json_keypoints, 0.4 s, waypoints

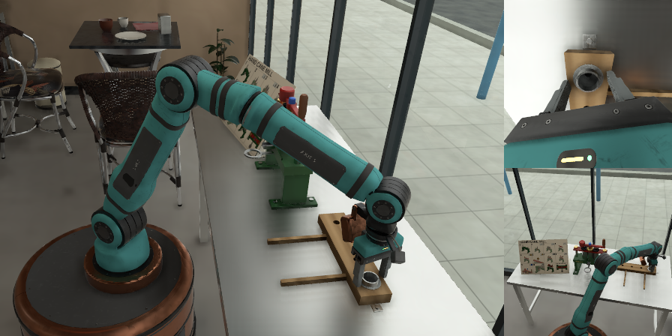R 708 -484 46, 1 0 -100, -96 -27 -1, 68. Base. Camera 255 -1240 810, 16 85 -50, 99 -16 5
{"arm": {"points": [707.2, -483.6, 166.2, 750.1, -471.7, 46.4, 665.6, -495.9, 46.0]}, "base": [0.0, 0.0, 0.000]}

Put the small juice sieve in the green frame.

{"arm": {"points": [707.1, -483.6, 166.4, 731.8, -476.9, 46.5, 683.9, -490.6, 46.2]}, "base": [0.1, 0.0, 0.000]}
